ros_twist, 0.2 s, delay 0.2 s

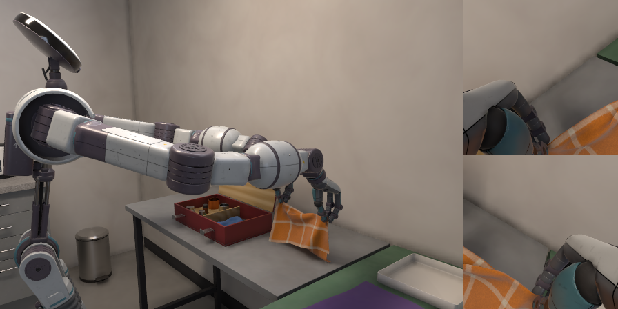R 841 -490 1011, -1 0 -100, 100 7 -1, 0, tips 22 52 151, 29 68 154, 6 66 153. L 829 -242 1015, 0 1 -100, -100 -7 0, 0, tips 20 -51 151, 29 -66 154, 6 -65 152. Base. Camera -75 -1516 1493, 46 87 -18, 88 -47 -3

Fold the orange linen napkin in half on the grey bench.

right_twist: {linear: {x: 0.000, y: 0.000, z: 0.000}, angular: {x: 0.00, y: 0.00, z: 0.00}}
right_gripper: {position: 0.000}
right_thumb: {thumb_x: 0.000, thumb_y: 0.000, thumb_z: 0.000}
right_index: {index_x: 0.000, index_y: 0.000, index_z: 0.000}
right_middle: {middle_x: 0.000, middle_y: 0.000, middle_z: 0.000}
left_twist: {linear: {x: 0.000, y: 0.000, z: 0.000}, angular: {x: 0.00, y: 0.00, z: 0.00}}
left_gripper: {position: 0.000}
left_thumb: {thumb_x: 0.000, thumb_y: 0.000, thumb_z: 0.000}
left_index: {index_x: 0.000, index_y: 0.000, index_z: 0.000}
left_middle: {middle_x: 0.000, middle_y: 0.000, middle_z: 0.000}
cmd_vel: {linear: {x: 0.000, y: 0.000}, angular: {z: 0.00}}
